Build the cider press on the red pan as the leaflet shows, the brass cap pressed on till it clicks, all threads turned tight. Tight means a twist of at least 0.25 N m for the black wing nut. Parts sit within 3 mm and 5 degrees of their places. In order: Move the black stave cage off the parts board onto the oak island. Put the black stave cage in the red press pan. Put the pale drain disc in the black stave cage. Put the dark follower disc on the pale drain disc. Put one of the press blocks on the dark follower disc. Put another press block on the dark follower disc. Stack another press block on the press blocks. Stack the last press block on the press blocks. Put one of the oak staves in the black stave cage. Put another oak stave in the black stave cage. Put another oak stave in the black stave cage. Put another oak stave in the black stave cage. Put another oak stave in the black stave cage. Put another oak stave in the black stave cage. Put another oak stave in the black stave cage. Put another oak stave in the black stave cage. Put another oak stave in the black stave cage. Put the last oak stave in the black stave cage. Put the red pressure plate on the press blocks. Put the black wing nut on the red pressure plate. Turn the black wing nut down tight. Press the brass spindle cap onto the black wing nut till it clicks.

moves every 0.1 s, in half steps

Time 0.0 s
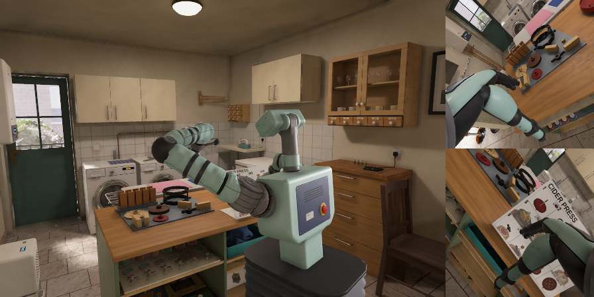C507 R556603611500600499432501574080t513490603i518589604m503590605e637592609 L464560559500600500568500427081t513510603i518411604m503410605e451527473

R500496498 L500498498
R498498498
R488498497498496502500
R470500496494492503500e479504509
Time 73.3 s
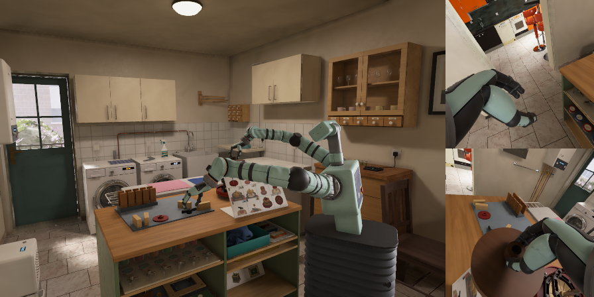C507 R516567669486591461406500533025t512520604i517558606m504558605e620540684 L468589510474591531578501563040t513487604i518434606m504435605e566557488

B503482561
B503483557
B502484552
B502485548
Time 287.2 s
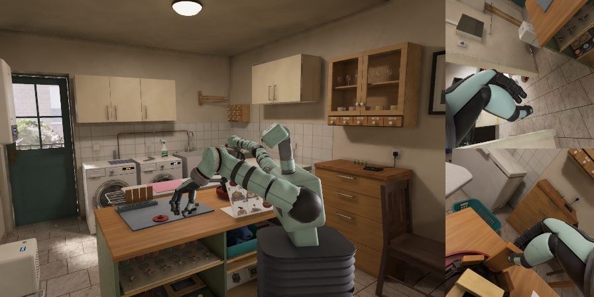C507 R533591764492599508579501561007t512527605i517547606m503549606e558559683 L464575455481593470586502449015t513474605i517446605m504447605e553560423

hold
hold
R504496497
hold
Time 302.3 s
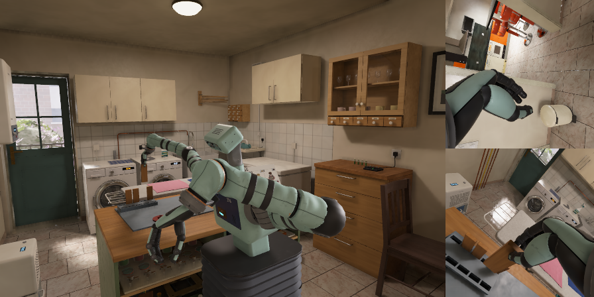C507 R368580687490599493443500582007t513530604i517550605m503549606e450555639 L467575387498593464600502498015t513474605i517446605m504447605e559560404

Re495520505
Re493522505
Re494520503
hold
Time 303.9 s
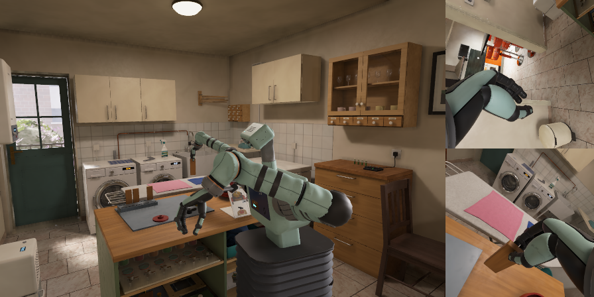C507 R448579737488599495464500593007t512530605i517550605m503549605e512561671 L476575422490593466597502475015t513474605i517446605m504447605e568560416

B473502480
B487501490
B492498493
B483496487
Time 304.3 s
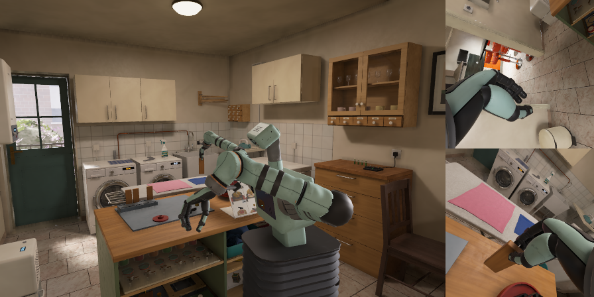C507 R460579742489599496467500594007t512530605i517550605m503549605e525561676 L476576427489594466596501472015t513474605i517446605m504447605e570560419

B470494477
B458491468
B449489461
B444489456
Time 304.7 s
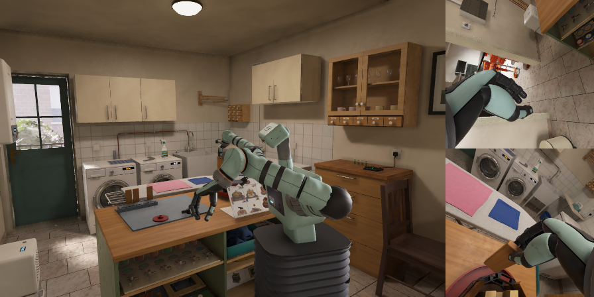C507 R501580763488599497477500597007t512530605i517550605m503549605e554561688 L484574448485593467592502462015t513474605i517446605m504447605e575559428

B443489455
B446489458
B452490463
Rt501513496i500493498 B462492469
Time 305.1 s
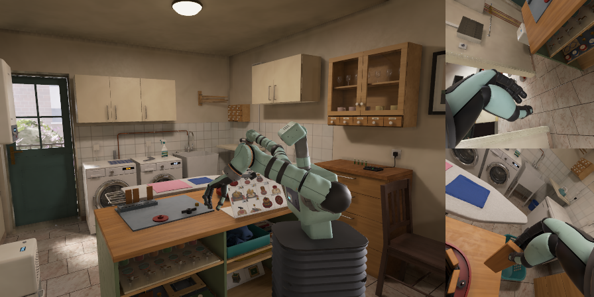C507 R547580780488599499489500599007t512530605i517550605m503549605e592561700 L491575470481593470587502451015t513474605i517446605m504447605e579560439

B474495479
B487498490
hold
hold
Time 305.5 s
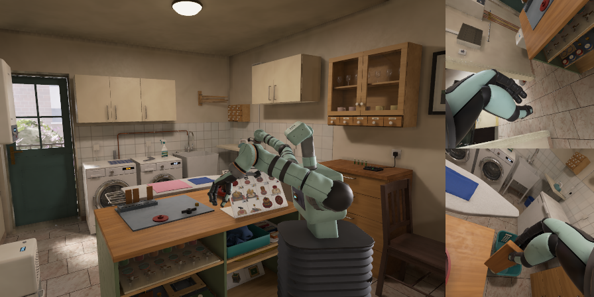C507 R558579783488599499492500600007t512530605i518550605m503549605e604561702 L493575474480593470586502448015t513474605i517446605m504447605e581560442

hold
hold
hold
hold
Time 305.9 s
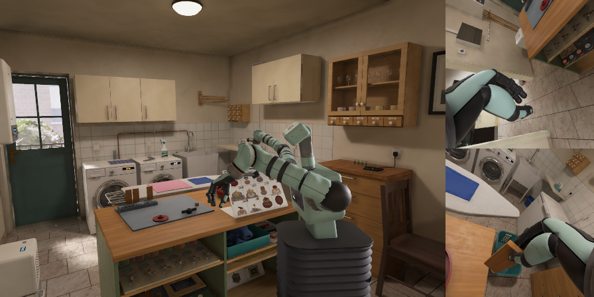C507 R558580783488599499492500600007t512530605i518550605m503549605e604561702 L493575474480593470586502448015t513474605i517446605m504447605e581560442

hold
hold
hold
R475496489500494500500
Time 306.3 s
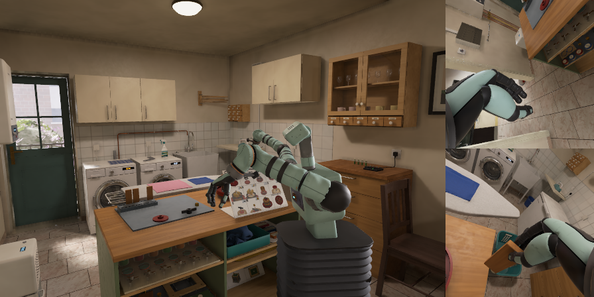C507 R557580783488599499492500600007t512530605i518550605m503549605e604561702 L493575474480593470586501448015t513474605i517446605m504447605e581560442

R448496481500488500500
R425496474502482502500
R409496469502480502500
R403496466502478502500
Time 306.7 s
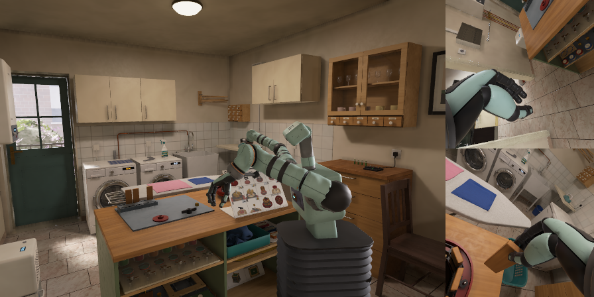C507 R538580777488599498478499598007t512530605i518550605m503549605e597559702 L493575474480593470586502448015t513474605i517446605m504447605e581560442

R402494466502478502500
R403494468500478502500
R407500468500478502500
R419514472502482502500
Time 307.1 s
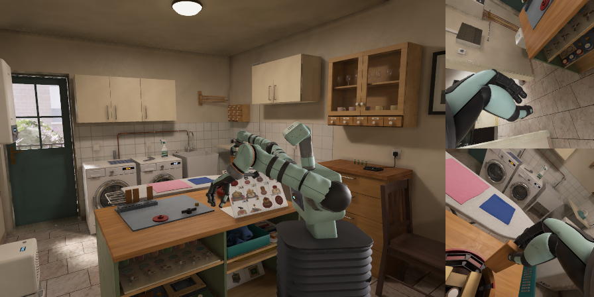C507 R517581770487599496462499592007t512530605i518550605m503549605e584557701 L493575474480593470586502448015t513474605i517446605m504447605e581560442

R434530478502486500500
R466542486
R493544495500498502500
R504524499
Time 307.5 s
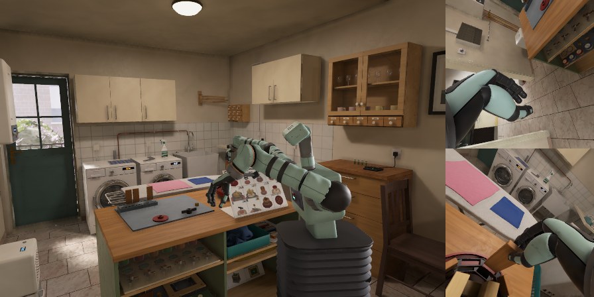C507 R510590768487599496458498591007t512530605i518550605m503549605e581558700 L493575474480593470586501448015t513474605i517446605m504447605e581560442

R506504499
hold
hold
hold
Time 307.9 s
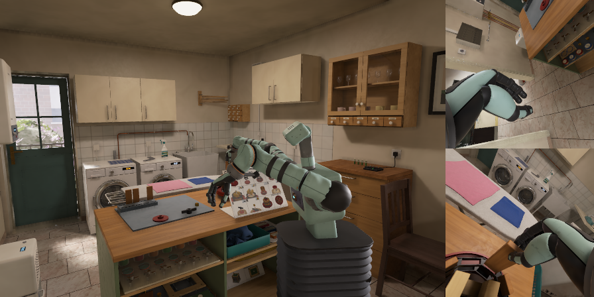C507 R510591768487599496458498591007t512530605i518550605m503549605e581558701 L493575474480593470586502448015t513474605i517446605m504447605e581560442

R504498499
R506500501500498500500
R506502501
R504504499
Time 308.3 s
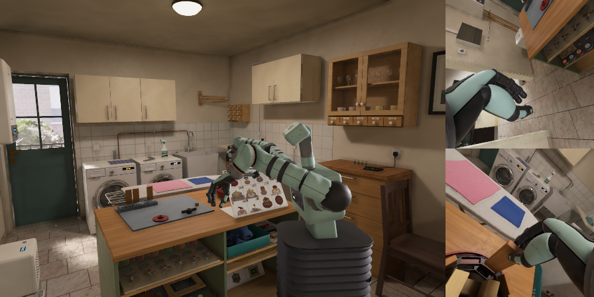C507 R510592768487599496457498590007t512530605i518550605m503549605e582559701 L493575474480593470586502448015t513474605i517446605m504447605e581560442

R502506496
R502508498
R504506499
hold
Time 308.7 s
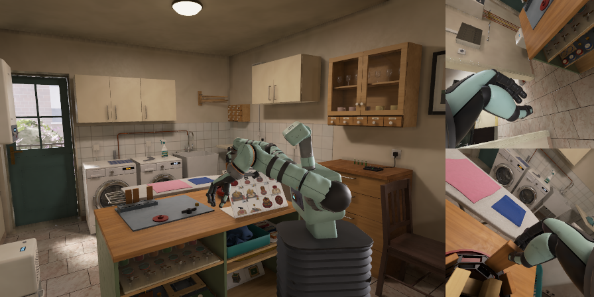C507 R510594768487599496457498590007t512530605i518550605m503549605e583559701 L493575474480593470586502448015t513474605i517446605m504447605e581560442

hold
hold
R502514498
R500534498502502500500
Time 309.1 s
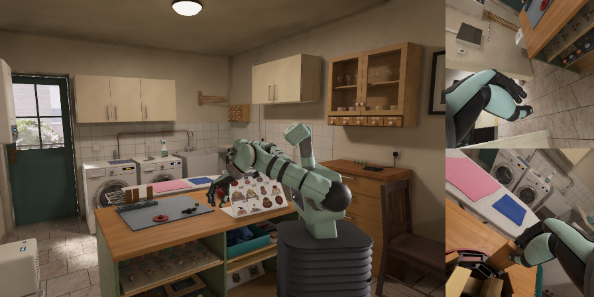C507 R510597768487599496457498590007t512530605i518550605m503549605e583559701 L493575474480593470586502448015t513474605i517446605m504447605e581560442

R502544498
R502548498
R502540498
R502528498
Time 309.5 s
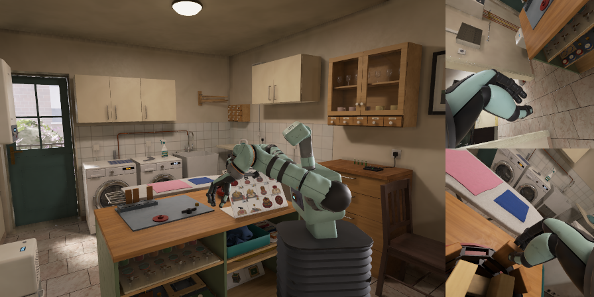C507 R510607768487599497458498591007t512530605i518550605m503549605e584561702 L493575474480593470586502448015t513474605i517446605m504447605e581560442

R502522498
R502518498
R502518498
R502518498t502513496m500495498
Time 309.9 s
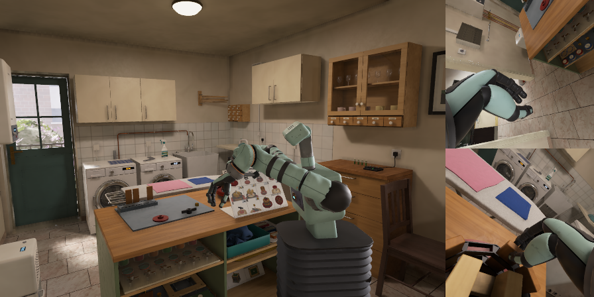C507 R510612768487599497458498591007t512530605i518550605m503549605e584561702 L493575474480593470586502448015t513474605i517446605m504447605e581560442

R502510498
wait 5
Rt500506498i500496499m500498499
Rt500501500i500499500m500499500
Rt500499500i500501500m500501500
Rt500499500i500502500m500502500
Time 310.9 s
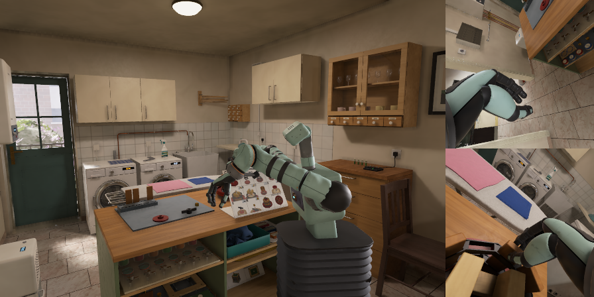C507 R510613768487599497458498591009t513528605i518551606m503550606e583562702 L493575474480593470586502448015t513474605i517446605m504447605e581560442

Rt500498500i500502500m500503500
Rt500497500i500503500m500503500
hold
Ri500501500
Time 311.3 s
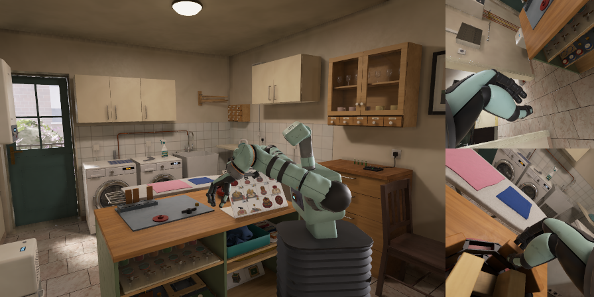C507 R510614768487599497458498591015t513526605i518554606m503553606e583562702 L493575474480593470586502448015t513474605i517446605m504447605e581560442

Ri500499500
hold
R502482498
R502458498m500499500
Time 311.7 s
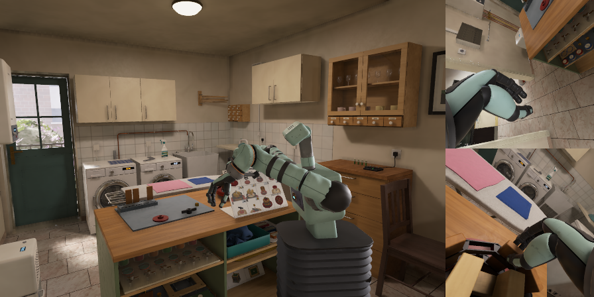C507 R510612768487599497458498591015t513525605i518553606m503554606e584562702 L493575474480593470586502448015t513474605i517446605m504447605e581560442

R517448506500504500500
R543456524498510500500
R566474538498516500500
R577490548500522500500
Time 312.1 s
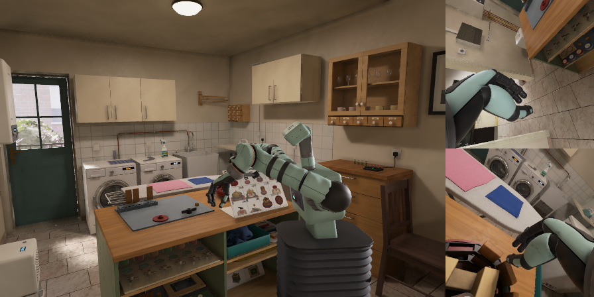C507 R519604773487599497464499593015t513525605i518553606m503553606e587560702 L493575474480593470586502448015t513474605i517446605m504447605e581560442

R582498551500524498500
R584498551498522498500
R582500551498522500500
R581500548500522498500
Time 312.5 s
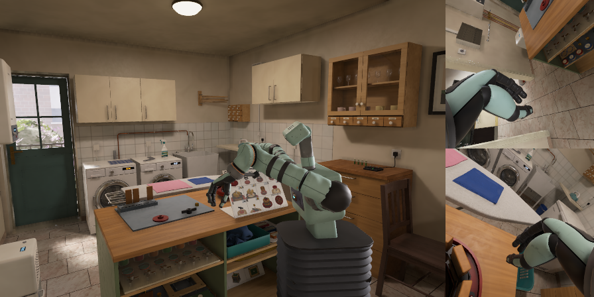C507 R537605785487599497481500598015t513525605i518553606m503553606e590561702 L493575474480593470586502448015t513474605i517446605m504447605e581560442

R571498543500520498500
R556498533500516500500
R536498521
R515496508502504498500
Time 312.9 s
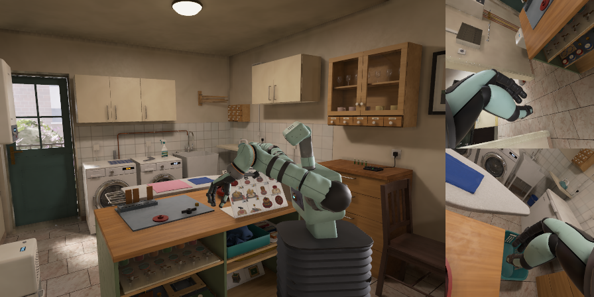C507 R549605793487599498492501600015t513525605i518553606m503553606e587563703 L493575474480593470586502448015t513474605i517446605m504447605e581560442

hold
R502496498500500500500
hold
hold
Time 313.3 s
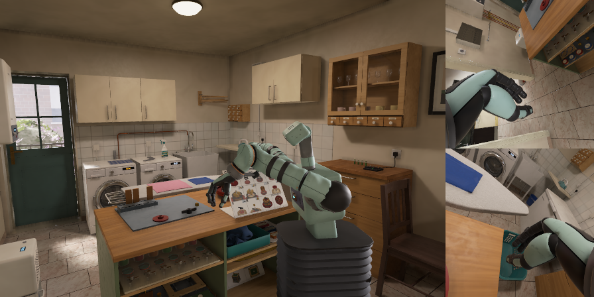C507 R549605793488599499493500600015t513525605i518553606m503553606e587563703 L493575474480593470586502448015t513474605i517446605m504447605e581560442

hold
B503501502
B512503508
B524507517
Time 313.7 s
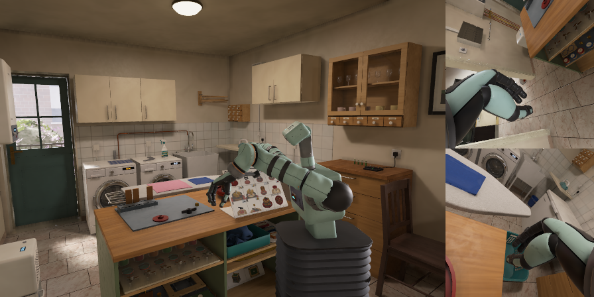C507 R543605791487599499491500600015t513525605i518553606m503553606e583563702 L493574471480593470586502450015t513474605i517446605m504447605e580560441

B536512525
B546515532
B553517537
B556518540
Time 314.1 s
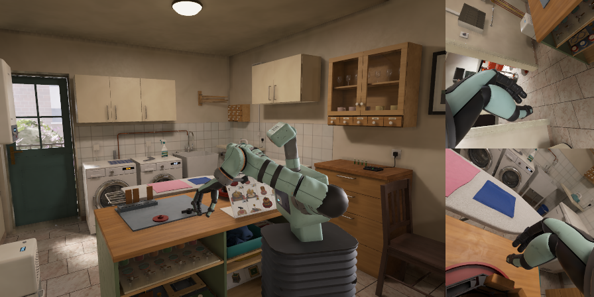C507 R498605774488599497481500598015t513525605i518553606m503553606e552563691 L481575450484593468591501459015t513474605i517446605m504447605e574560431

B557519541
B555518539
B550516535
B542514530
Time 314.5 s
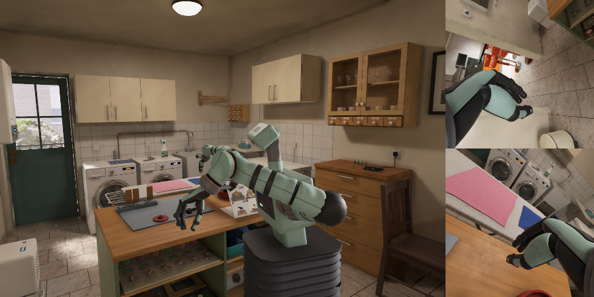C507 R453605750489599496470500595015t513525605i518553606m503553606e515563674 L473575427488593467595501470015t513474605i517446605m504447605e567560418

B532511523
B520506514
R510496503 B509502506
B509500506
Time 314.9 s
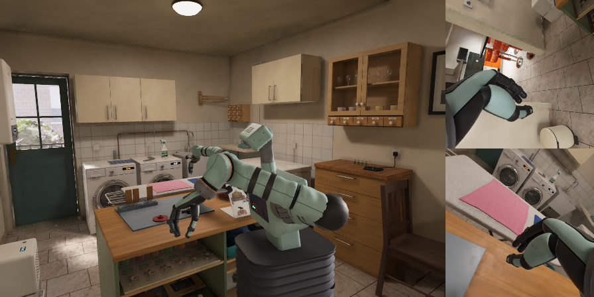C507 R439604741489599496466500594015t513525605i518553606m503553606e501563665 L472575419489593466596502473015t513474605i517446605m504447605e566559413

B519499513
B532498521
B543498528
B551498533
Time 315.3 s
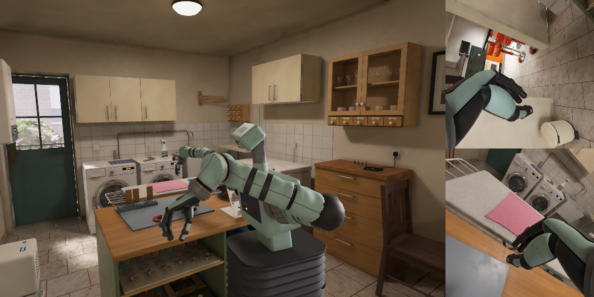C507 R410605728489599495459500591015t513525605i518553606m503553606e480563657 L466575409492593465598502480015t513474605i517446605m504447605e560560409

B557498537
B559498539
B558498539
B554498536
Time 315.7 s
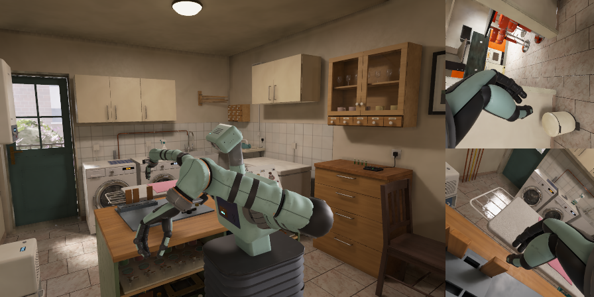C507 R364605701490599494449500586015t513525605i518553606m503553606e443563640 L458575391496593464600501492015t513474605i517446605m504447605e552560403

B547498531
B538499525
B527499518
B514499509
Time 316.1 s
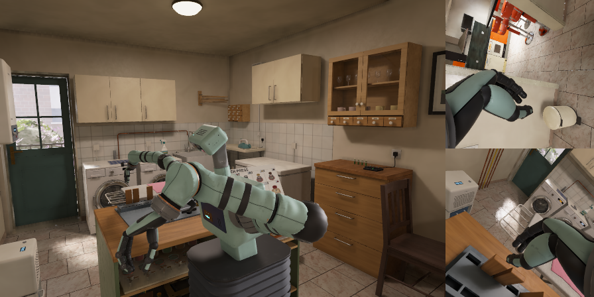C507 R339605683491599493443500582015t513525605i518553606m503553606e420563625 L454575379499593465600501499015t513474605i517446605m504447605e548559398

hold
hold
hold
hold
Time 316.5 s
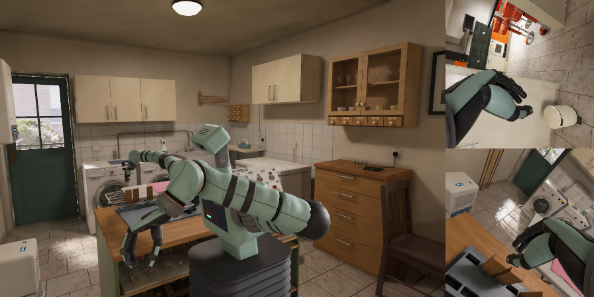C507 R341605684490599493443500582015t513525605i518553606m503553606e419563625 L455574380498593464600502499015t513474605i517446605m504447605e547560397

hold
hold
hold
hold
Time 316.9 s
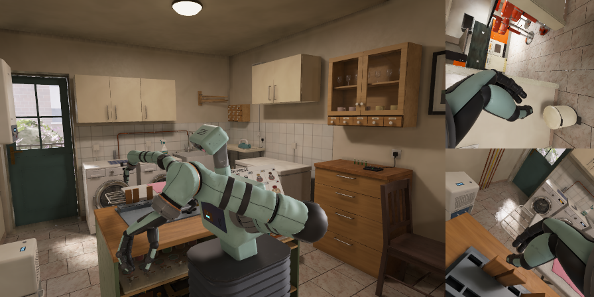C507 R340605683490599493443500582015t513525605i518553606m503553606e418563624 L454575380498593464600501499015t513474605i517446605m504447605e546560397

hold
R504500500t500501500i500499500
R508520503t500497500i500504500m500504500
R513542506
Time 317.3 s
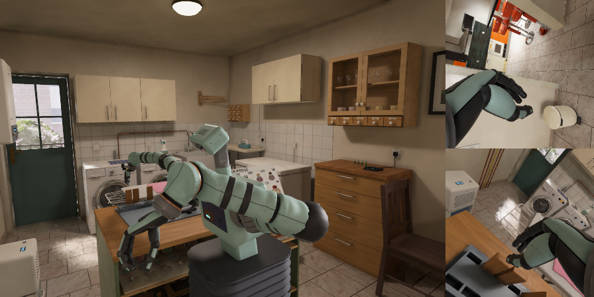C507 R341609684490599493443500582017t513524605i518554606m503555606e419563625 L454575380498593464600501499015t513474605i517446605m504447605e546560397

R515552508
R515554510
R511544505500502500500
R506532501
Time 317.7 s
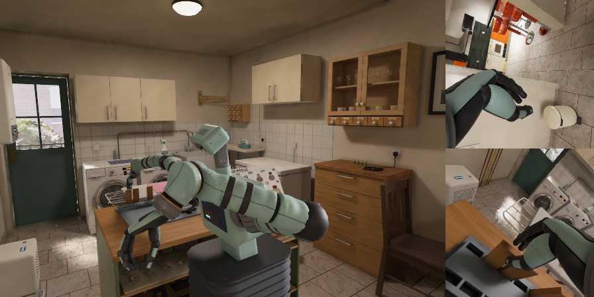C507 R343620685490599493444500583021t513522605i518557606m503557606e420564626 L454575380498593464600502499015t513474605i517446605m504447605e547560397

R502516498
hold
hold
hold
Rt500508500i500494500m500494500
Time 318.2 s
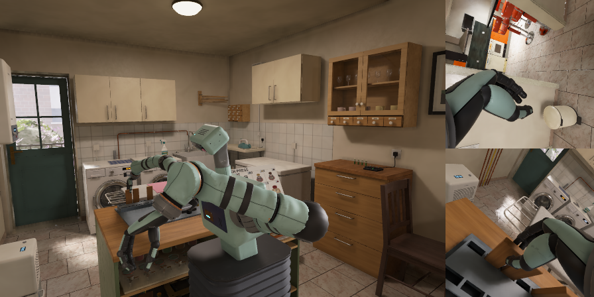C507 R343622685490599493444500583021t513522605i518556606m503557606e420565626 L454575380498593464600502499015t513474605i517446605m504447605e546560397

hold
R502496500t500508499i500494499m500494499
Rt500507499i500493499m500494499
Rt500502499i500499499m500498499
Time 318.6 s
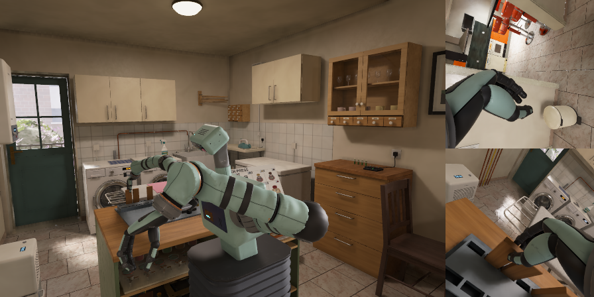C507 R343622685490599493444500583008t513529605i518550606m503550606e419565626 L454575380498593464600502499015t513474605i517446605m504447605e546560397

Rt500507498i500497499
Rt501512496i499495498m501498499
Rt501514495i499492497m501496498
R502484498
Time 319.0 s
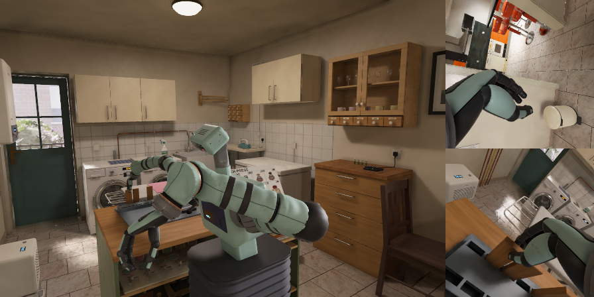C507 R343621685490599493444500583007t513531604i517551605m504551605e419565626 L454575380498593464600502499015t513474605i517446605m504447605e546560397

R502462498m500495498
R504446497
R507442493
R519444480
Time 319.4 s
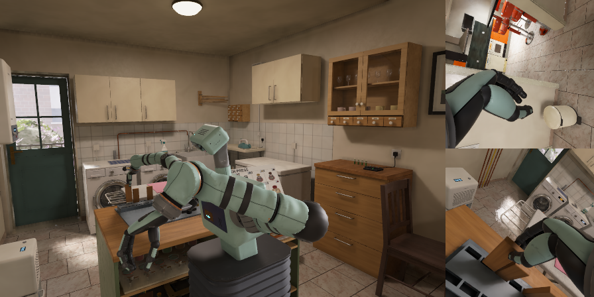C507 R344611684490599493444500583007t513531604i517550605m503550605e422562627 L454575380498593464600501499015t513474605i517446605m504447605e546560397

R533446458
R534446436500496502500
R522450418500492502500
R506458406498486500500
